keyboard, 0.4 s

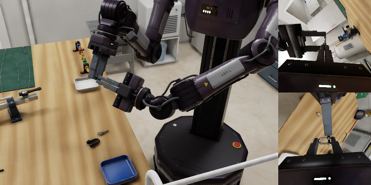R -130 505 804, -27 83 -48, -31 -55 -77, 39. L -109 508 777, -88 -14 45, -39 75 -53, 2. Camera 665, 1 58 82, 100 -1 0

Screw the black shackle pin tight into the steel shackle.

R> x38 L> a1 k45 q7 j24 x2
